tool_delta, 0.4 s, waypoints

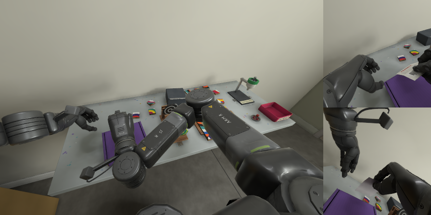R -167 371 307, -28 65 71, -24 -76 60, 0, tips 15 41 124, 22 51 126, 5 53 124, -12 47 121, -28 49 109. L -280 407 327, 33 92 21, 28 12 -95, 35, tips 15 -22 124, 21 -72 125, 4 -72 125, -13 -73 122, -28 -75 109. Base. Camera 545, 1 69 73, 100 -2 0

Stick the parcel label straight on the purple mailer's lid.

R497463513500503511500t501508498i499493497m500496498r500500500 L544495543500500500500t500500500i500500500m500500500r500500500l500500500 B500500500
